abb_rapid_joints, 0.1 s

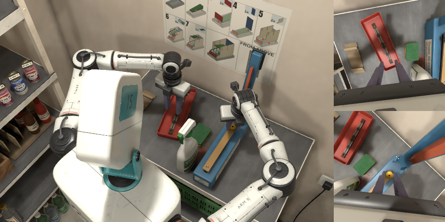R joints 99 15 -101 72 98 -70 12, 582 -23 108, 18 18 -97, 70 -71 0, 27. L joints 100 42 -95 95 98 -91 63, 485 202 130, 0 0 -100, 16 -99 0, 40. Torso joints 396. Camera -146 -395 1253, 43 43 -79, 67 -74 -4
T_ROB_R: MoveAbsJ [99.0,15.4,-101.2,72.3,98.1,-70.1,11.8], vmax, fine, tool0;
T_ROB_R: g_MoveTo 26.9;
T_ROB_L: MoveAbsJ [100.0,41.6,-95.1,95.3,97.9,-90.8,62.5], vmax, fine, tool0;
T_ROB_L: g_MoveTo 39.9;
Set_torso [396.5];

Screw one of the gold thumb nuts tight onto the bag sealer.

T_ROB_R: MoveAbsJ [102.0,12.2,-105.4,74.2,94.6,-70.6,45.2], vmax, fine, tool0;
T_ROB_R: g_MoveTo 18.7;
